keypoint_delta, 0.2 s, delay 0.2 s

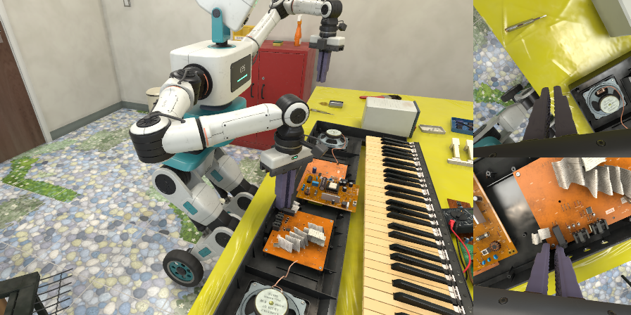R 122 480 593, 1 100 0, -85 1 -53, 10. L 353 309 1198, 0 100 0, 69 0 -72, 8. Base. Camera 516, 0 50 87, 100 0 0

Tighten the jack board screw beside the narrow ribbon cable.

R501502500492500494507500506 L500500500503500496497500503 B500500500
